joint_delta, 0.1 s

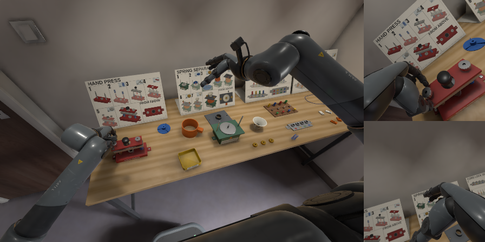R joints 10 78 13 123 -116 57 -94, 551 -224 417, 47 60 -64, 84 -53 12, 96, tips 17 -13 122, 29 106 123, 6 107 125, -18 107 121. L joints 11 40 -26 119 18 -76 42, 551 211 124, 1 -1 -100, -100 1 -1, 19, tips 17 -22 124, 26 -70 125, 6 -44 75, -13 -40 66. Torso joints 702. Base. Head -14 47. Camera 127 -20 656, 66 -17 -73, -25 -97 0

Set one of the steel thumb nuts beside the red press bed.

L499500501499501501500496t500496500i500502500m500500499r500500500 B500500500 E501500
